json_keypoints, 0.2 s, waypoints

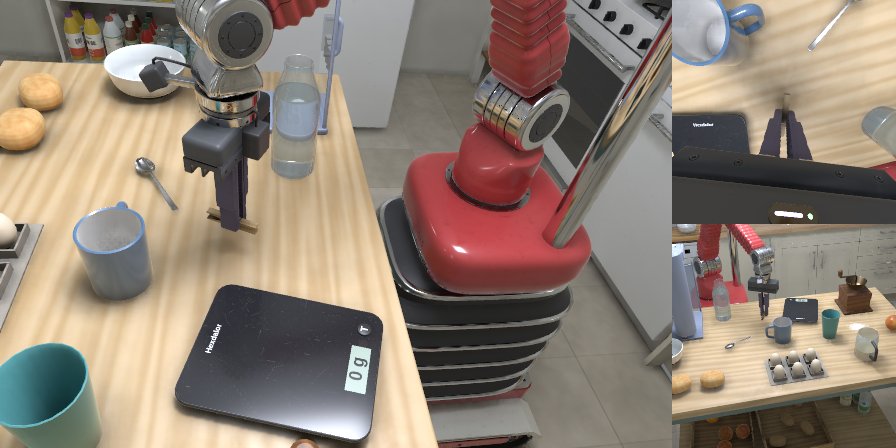R 526 237 972, 0 -1 -100, -45 -89 1, 9. Camera 504 740 1452, -17 -70 -69, -99 13 11
{"arm": {"points": [526.5, 238.6, 1091.9, 532.7, 249.9, 971.7, 519.7, 223.8, 972.1]}}

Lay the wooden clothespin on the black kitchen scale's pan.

{"arm": {"points": [513.9, 288.1, 1091.7, 517.8, 296.0, 971.6, 508.8, 277.9, 971.9]}}
